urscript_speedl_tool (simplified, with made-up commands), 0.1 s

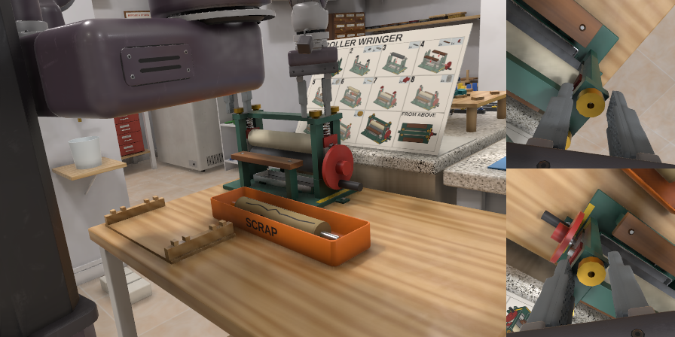R 116 123 878, 0 100 0, -100 0 7, 36. L -49 123 1067, -1 100 -1, -93 0 38, 36. Base. Camera 324, -3 26 97, 99 10 0

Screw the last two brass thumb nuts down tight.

right: speedl(in_tool([-0.001, 0.000, 0.005, -0.01, 0.00, -2.18]), a=5)
right: rq_move(157)
left: speedl(in_tool([-0.003, -0.004, 0.000, 0.01, -0.03, -2.18]), a=5)
left: rq_move(157)
set_base([0.000, 0.000, 0.00])
